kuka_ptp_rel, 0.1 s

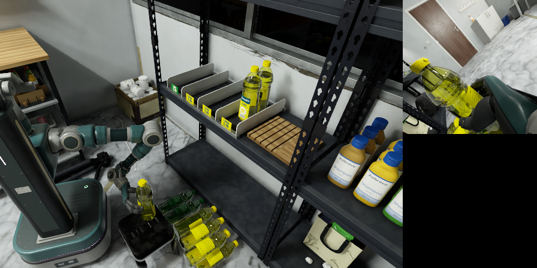R joints -19 87 -70 131 -113 102 124, -124 -415 336, -47 -86 -18, -88 48 0, 64, tips 14 9 125, 21 87 126, 3 88 125, -13 89 122, -28 86 110. Torso joints 138. Base. Camera -889 -469 1360, 74 -22 -64, -27 -96 1

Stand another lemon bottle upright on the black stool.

GRIP(49.0)
